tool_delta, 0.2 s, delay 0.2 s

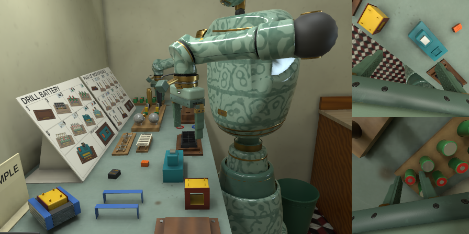R -117 355 1638, 0 100 1, -84 0 54, 36. L 25 238 680, 0 100 0, -47 0 88, 110. Base. Camera 1198, -1 29 96, 100 3 0

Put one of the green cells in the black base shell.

R500500502500500500500 L500500500 B500500500
